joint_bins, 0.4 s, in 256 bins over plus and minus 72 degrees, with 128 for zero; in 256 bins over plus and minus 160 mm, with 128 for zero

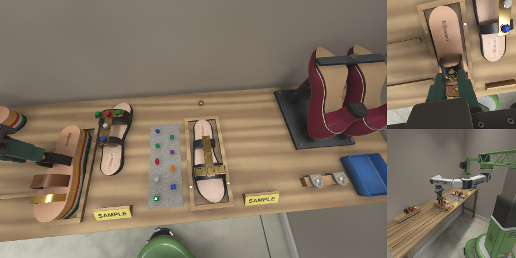R joints -133 92 90 77 -92 -90 10, 317 554 139, 0 0 -100, 70 -71 0, 23. Torso joints 405. Base. Head 40 66. Camera 488 233 443, 31 26 -91, 64 -77 0

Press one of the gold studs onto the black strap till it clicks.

128 128 128 128 128 128 128 0 128 128 128 128 128 128
